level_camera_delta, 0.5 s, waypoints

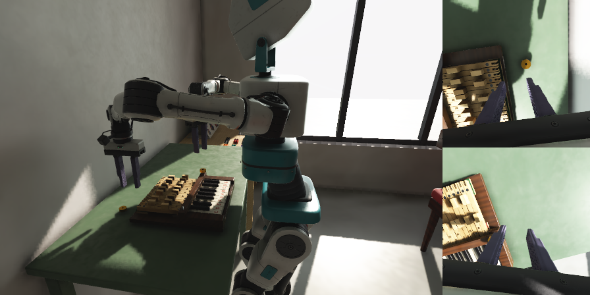R -98 375 1022, 0 100 0, 58 -1 81, 44. L -336 421 780, 1 100 0, -99 1 17, 44. Base. Camera 525, 0 34 94, 100 1 0

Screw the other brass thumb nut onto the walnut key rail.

R511514437500458500500 L466557479500500501500 B500500500
